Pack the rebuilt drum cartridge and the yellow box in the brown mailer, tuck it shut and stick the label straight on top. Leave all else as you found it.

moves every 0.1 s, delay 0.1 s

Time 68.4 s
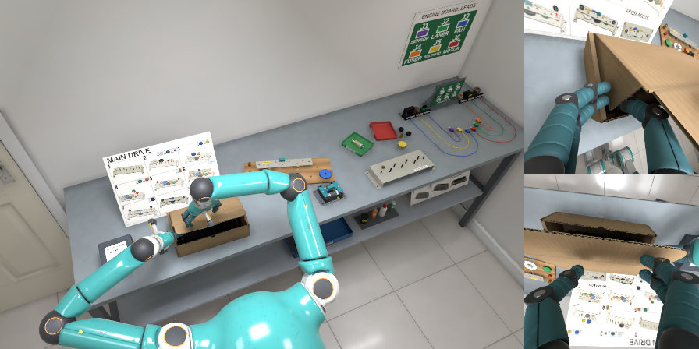C549 R450781443488596527414503449080t500451646i512548646m488548647e527744446 L423806440521570569592462511004t500511646i512490647m488489648e362774343

L504498482495501497500t500515500i500485500m500484499
Ri500501500 L504497466491501494500t500503500i500497500m500495499
L487493467491501495500t500508500i500492500m500492500
L469490476493501497500t500512500i500488500m500489500
L458487484495500497500t500519500i500481500m500483500
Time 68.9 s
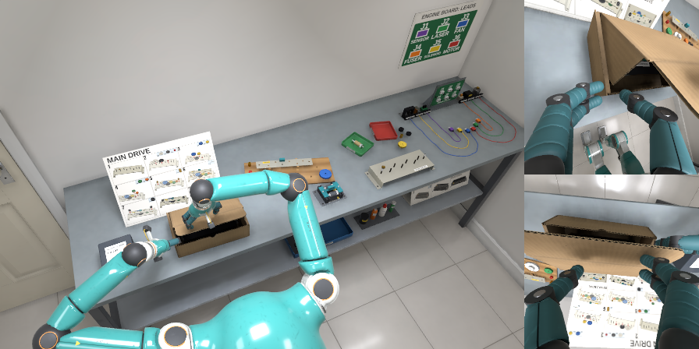C549 R451781441488596527414504449080t500451646i512548647m488548647e528743445 L420804428526575561590458514025t500521646i512480647m488478646e362771333

R500502499 L458485491496501498500t500502500i500497500m500499500
R502507496498500499500 L472478511496506497500t500504500i500495500m500496500
R503512493497500499500 L488471532496511496500t500509500i500491500m500491500e494505545
R504514492497500498500 L498468544497513496500t500521500i500480500m500480500
R504514491496500498500i500502499 L503470546497513496500t500526500i500474500m500474500
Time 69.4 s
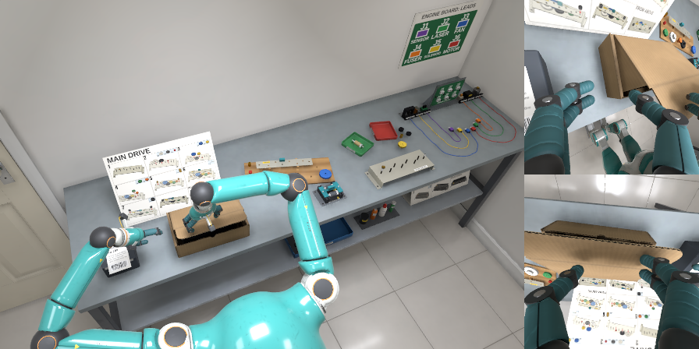C549 R452784439489596524414503449080t500451646i512548647m488548647e528744446 L405792434537577552588453507055t500537646i512465647m488465647e363770331

R504515491496500498500 L512478545497512496500t500528499i500472499m500472499
R504515492496500498500 L522485545498511497500t500525500i500476500m500473500
R504516492495500498500 L531495543499509498500e518499554
R503515492495500498500 L535501540499507498500i500490499m500490499
R503516493495500498500 L537504539499506498500t500505499
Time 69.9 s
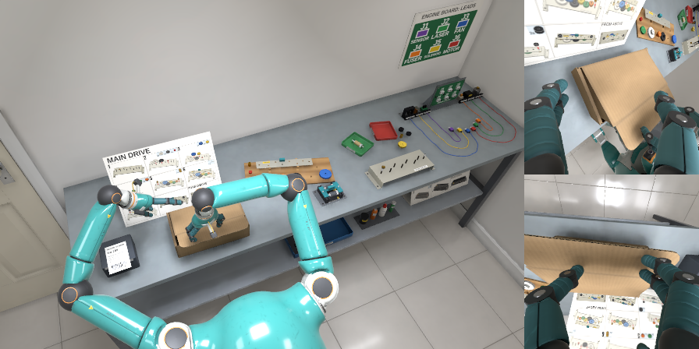C549 R454792435493598517414502450081t500451646i512549646m488548647e528748448 L417784457552577538585447491126t500573646i512429647m488427647e368771365

R502516494495500498500i500499501 L537505539499505498500t500502499
R502516495494500497500 L538505538500506498500
R502516495495499497500 L537505537500506497500
R502517495495499498500 L535508535499506498500
R502518496496500498500i500499500 L531514531499505498500
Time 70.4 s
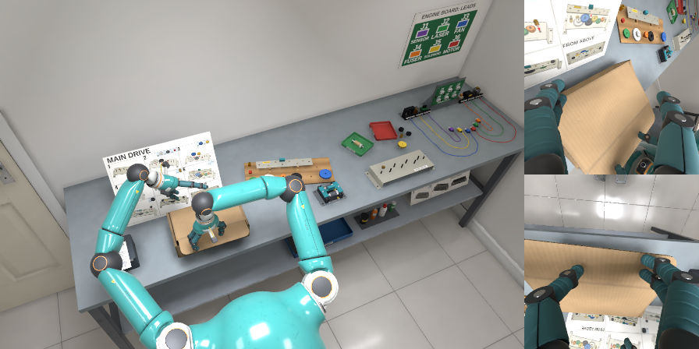C549 R455801431497600507414501449081t500451646i512549647m488548647e527753451 L437787477559575530580443483126t500575645i512427646m488426646e383772390

R502517497496500498500e500507503 L520522521
R501517497497500499500 L509529510
R501517497498500499500i500499500 L502531502501500500500
R501516498498500499500 L501529499
R501511499 L501525497e491510495
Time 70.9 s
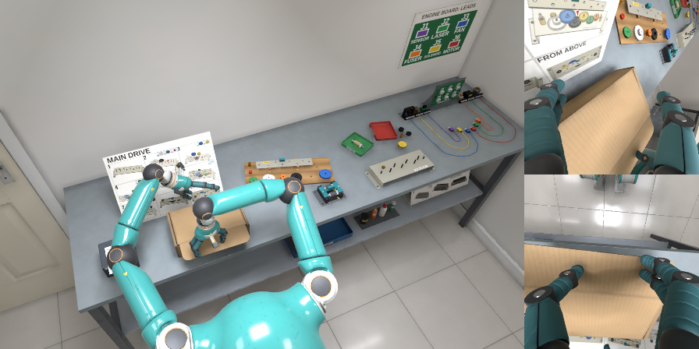C549 R456810429500600501414500449080t500451646i512548647m488548647e527758453 L445801484561574527579442480126t500575645i512427646m488426646e392779399

L501520496
L501511497
L500504499
hold
Rm500499500
R500503500 L500500500
